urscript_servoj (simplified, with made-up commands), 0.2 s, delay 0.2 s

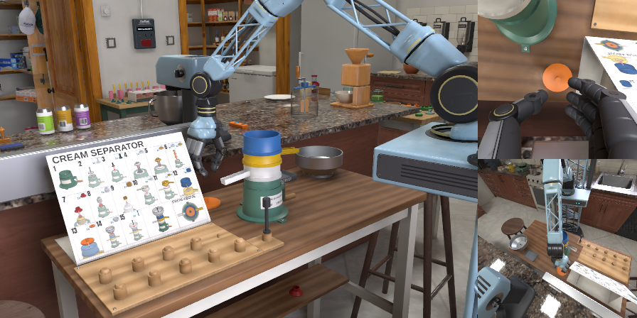R joints -5 49 9 88 -6 42 -66, 800 158 124, 1 5 -100, 16 99 5, 34, tips 0 -30 176, 30 28 178, 0 28 178, -30 27 178. Torso joints 563. Base. Camera -263 1158 573, 65 -71 -28, -74 -67 -3
servoj([-0.0892, 0.8616, 0.1536, 1.5333, -0.0994, 0.7367, -1.1485])
rq_move(198)
set_thumb([0.000, -0.030, 0.176])
set_index([0.030, 0.028, 0.178])
set_middle([0.000, 0.028, 0.178])
set_ring([-0.030, 0.027, 0.178])
set_torso([0.563])
set_base([0.000, 0.000, 0.0000])

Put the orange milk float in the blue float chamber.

servoj([-0.0948, 0.9190, 0.1485, 1.5256, -0.1082, 0.6845, -1.1430])
rq_move(197)
set_thumb([0.000, -0.029, 0.176])
